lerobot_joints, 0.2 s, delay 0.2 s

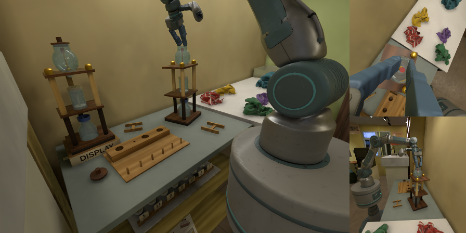R joints -14 28 70 -28 72 -108, 690 45 455, 29 -39 -87, -79 -61 1, 17. Torso joints 197. Base. Camera -227 411 453, 87 -27 -41, -32 -95 -6
{"j1.pos": -13.7, "j2.pos": 27.7, "j3.pos": 69.7, "j4.pos": -28.2, "j5.pos": 72.2, "j6.pos": -108.0, "grip.pos": 19, "t1.pos": 196.8, "forward.pos": 0.0, "left.pos": 0.0, "turn_left.pos": 0.0}

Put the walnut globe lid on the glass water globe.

{"j1.pos": -15.9, "j2.pos": 26.1, "j3.pos": 68.3, "j4.pos": -28.3, "j5.pos": 75.8, "j6.pos": -108.6, "grip.pos": 19, "t1.pos": 196.9, "forward.pos": 0.1, "left.pos": 0.0, "turn_left.pos": 0.0}
